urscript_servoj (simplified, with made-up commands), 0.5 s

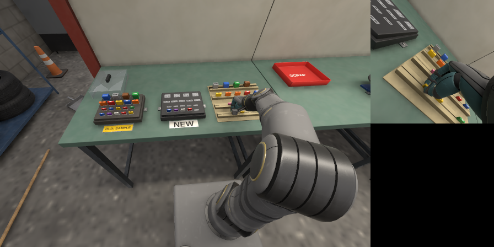R joints 42 -7 16 125 44 29 -59, 447 -114 30, 10 0 -99, 99 0 10, 2, tips 13 30 104, 20 45 106, 6 45 105. Torso joints 403. Base. Camera 15 152 504, 62 -5 -78, -8 -100 0
servoj([0.7392, -0.1261, 0.2719, 2.1877, 0.7642, 0.5022, -1.0293])
rq_move(248)
set_thumb([0.013, 0.030, 0.104])
set_index([0.020, 0.045, 0.106])
set_middle([0.006, 0.045, 0.105])
set_torso([0.403])
set_base([0.000, 0.000, 0.0000])

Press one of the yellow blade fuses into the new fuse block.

servoj([0.7504, -0.1636, 0.2862, 2.1446, 0.6919, 0.5636, -0.9319])
rq_move(255)
set_thumb([0.014, 0.042, 0.101])
set_index([0.019, 0.039, 0.103])
set_middle([0.004, 0.039, 0.103])
set_base([0.000, 0.000, 0.0003])
